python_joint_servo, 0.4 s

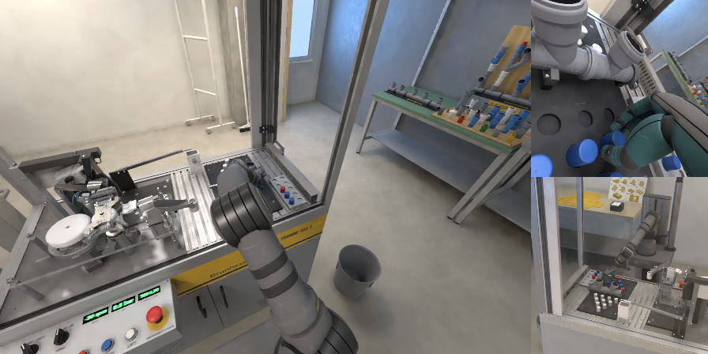R joints -23 41 -34 88 -16 35 65, 586 -103 18, -1 -3 -100, 57 -82 1, 17, tips 13 25 104, 18 54 105, 3 54 105. Torso joints 496. Base. Camera 16 123 619, 69 -33 -65, -43 -90 0
arm.servo_j([-0.396, 0.718, -0.601, 1.530, -0.272, 0.617, 1.141])
arm.gripper.move(0.017)
arm.move_thumb(0.013, 0.025, 0.104)
arm.move_index(0.018, 0.054, 0.105)
arm.move_middle(0.003, 0.054, 0.105)
torso.move(0.496)
base.move(0.000, 0.000, 0.000)

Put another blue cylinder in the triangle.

arm.servo_j([-0.403, 0.717, -0.607, 1.534, -0.277, 0.615, 1.146])
arm.gripper.move(0.024)
arm.move_thumb(0.012, 0.021, 0.104)
arm.move_index(0.018, 0.057, 0.105)
arm.move_middle(0.003, 0.058, 0.105)
